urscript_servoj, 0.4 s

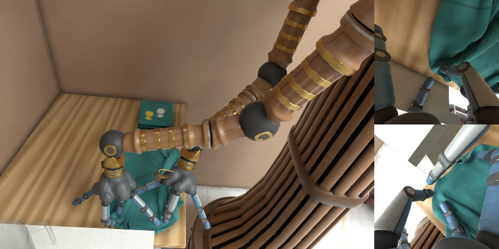R joints -37 2 -12 74 19 -43 131, 440 250 49, 20 56 -80, 2 -82 -57, 30, tips 0 -25 179, 146 0 157, 0 25 179, -144 0 159. L joints -42 18 55 67 -30 -78 77, 611 280 43, -3 25 -97, -13 -96 -25, 30, tips 0 25 179, 146 0 158, 0 -24 179, -146 0 157. Torso joints 684. Camera 410 694 827, 1 -77 -63, -99 -11 12
servoj([-0.6457, 0.0363, -0.2012, 1.2948, 0.3327, -0.7545, 2.2867]) # right
rq_move(216) # right
set_thumb([0.000, -0.025, 0.179]) # right
set_index([0.146, 0.000, 0.157]) # right
set_middle([0.000, 0.025, 0.179]) # right
set_ring([-0.144, 0.000, 0.159]) # right
servoj([-0.7260, 0.3176, 0.9606, 1.1662, -0.5286, -1.3562, 1.3454]) # left
rq_move(216) # left
set_thumb([0.000, 0.025, 0.179]) # left
set_index([0.146, 0.000, 0.158]) # left
set_middle([0.000, -0.024, 0.179]) # left
set_ring([-0.146, 0.000, 0.157]) # left
set_torso([0.684])

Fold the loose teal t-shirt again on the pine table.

servoj([-0.6460, 0.0324, -0.2015, 1.3004, 0.3306, -0.7560, 2.2887]) # right
set_thumb([0.000, -0.025, 0.178]) # right
set_ring([-0.146, 0.000, 0.158]) # right
servoj([-0.7223, 0.3220, 0.9591, 1.1608, -0.5322, -1.3542, 1.3458]) # left
set_thumb([0.000, 0.024, 0.178]) # left
